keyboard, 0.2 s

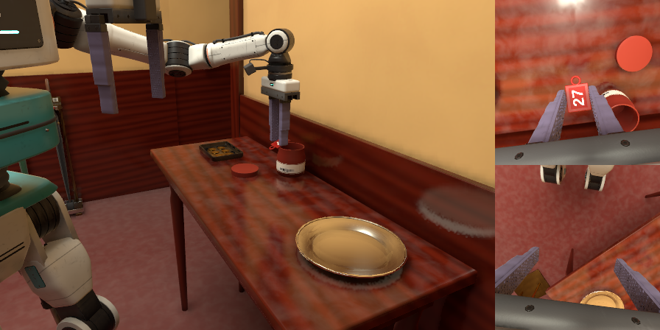R -189 116 625, 0 100 0, 33 0 94, 128. L 88 297 986, 1 100 0, -43 1 90, 39. Camera 448, 0 36 93, 100 0 0

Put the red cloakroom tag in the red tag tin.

L> d14 w46 i2 e4 l4 x38
